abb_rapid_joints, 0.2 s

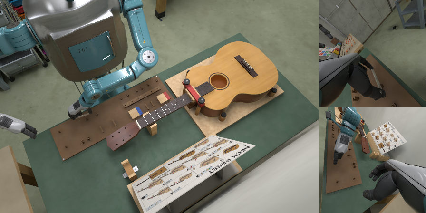R joints 118 104 -105 122 103 -63 -24, 366 -401 204, 0 0 -100, 77 64 0, 41, tips 15 19 125, 24 74 126, 6 74 125. L joints 70 -5 -90 87 68 -54 -8, 317 -194 44, 0 0 -100, 14 99 0, 47, tips 15 -3 124, 15 -88 125, 6 -44 63. Torso joints 316. Base. Camera 922 -108 1089, -38 23 -89, 52 86 0
T_ROB_R: MoveAbsJ [117.7,103.6,-104.6,121.7,102.9,-62.9,-23.9], vmax, fine, tool0;
T_ROB_R: g_MoveTo 40.5;
T_ROB_R: Set_thumb [14.9,18.9,124.6];
T_ROB_R: Set_index [24.3,74.4,125.7];
T_ROB_R: Set_middle [6.3,74.3,125.5];
T_ROB_L: MoveAbsJ [69.6,-4.7,-90.2,86.9,67.5,-53.6,-8.0], vmax, fine, tool0;
T_ROB_L: g_MoveTo 47.4;
T_ROB_L: Set_thumb [15.1,-3.3,124.5];
T_ROB_L: Set_index [15.4,-87.6,125.3];
T_ROB_L: Set_middle [6.4,-43.9,62.9];
Set_torso [316.0];
Set_base [0.0,0.0,0.0];

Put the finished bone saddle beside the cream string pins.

T_ROB_R: MoveAbsJ [117.7,103.5,-104.7,121.7,102.9,-62.8,-23.9], vmax, fine, tool0;
T_ROB_R: Set_thumb [14.7,18.9,124.6];
T_ROB_R: Set_middle [6.3,74.4,125.0];
T_ROB_L: MoveAbsJ [71.9,-4.7,-90.3,88.2,68.9,-53.9,-6.5], vmax, fine, tool0;
T_ROB_L: g_MoveTo 32.9;
T_ROB_L: Set_thumb [15.3,-12.6,124.7];
T_ROB_L: Set_index [15.4,-78.1,125.4];
T_ROB_L: Set_middle [6.3,-43.9,62.8];
Set_base [0.0,0.1,0.0];
